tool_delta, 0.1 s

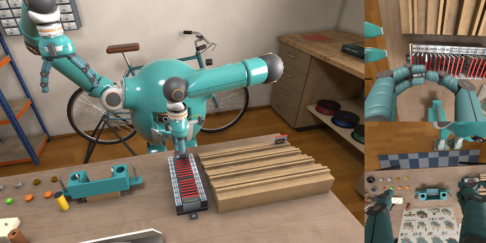R -359 273 648, 0 100 0, 99 0 17, 126, tips 0 -75 146, 12 74 147, -12 74 147. L -37 514 587, 0 100 0, 16 0 -99, 0, tips 0 8 128, 12 -6 130, -12 -7 130. Base. Camera 598, -3 55 83, 100 6 0

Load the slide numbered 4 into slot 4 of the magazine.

L500500505t500490493i500509495m500508496 B500500500
